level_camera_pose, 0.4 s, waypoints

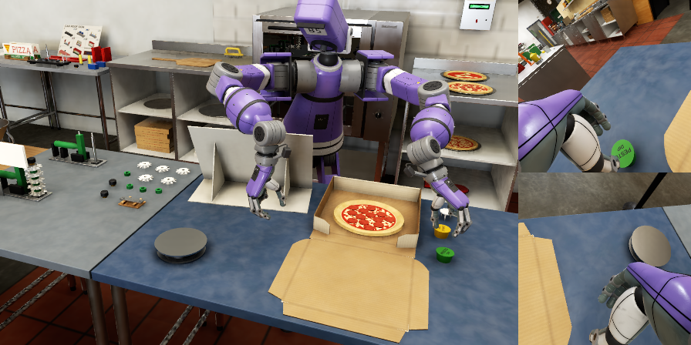R 49 625 1148, 49 86 12, -80 50 -32, 40, tips 15 19 124, 23 74 126, 6 75 125, -10 40 66. L 524 647 1087, 0 100 0, -73 0 68, 40, tips 15 -20 125, 23 -75 126, 6 -74 125, -10 -40 66. Base. Camera 1570, 0 41 91, 100 -1 0
R512656537549586512420550468040t500500500i500500500m500500500r500500500 L631662522500600500427500568040t500500500i500500500m500500500r500500500 B500500500

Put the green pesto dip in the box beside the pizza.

Rt500499500r500500501 L633662521500600500426500568049t500507500i500495500m500494500
